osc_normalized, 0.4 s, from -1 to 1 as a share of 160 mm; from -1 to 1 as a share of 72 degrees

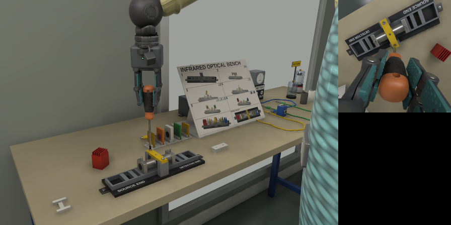R 600 -337 231, 3 -6 -100, 94 34 1, 32. Camera 213 299 433, 43 -85 -32, -89 -45 0

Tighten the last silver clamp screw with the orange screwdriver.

[0.012, -0.001, -0.003, -0.002, 0.000, -0.574, 0.61]
